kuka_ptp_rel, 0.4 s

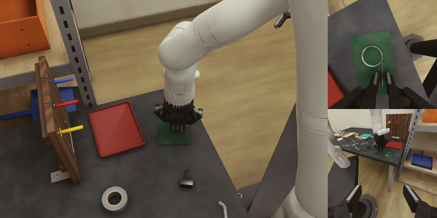R joints -10 3 0 135 -68 64 128, 350 -122 1038, 19 81 -56, 96 -27 -6, 85. L joints 12 21 5 116 -10 41 67, 434 255 883, 4 -8 -100, -92 -40 0, 16. Camera 194 723 1607, 33 -53 -78, -86 -51 -1

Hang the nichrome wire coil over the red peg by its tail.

L: PTP_REL {A1 -0.02, A2 0.38, A3 -0.04, A4 -0.03, A5 -0.01, A6 -0.29, A7 0.02}
L: GRIP(0.0)
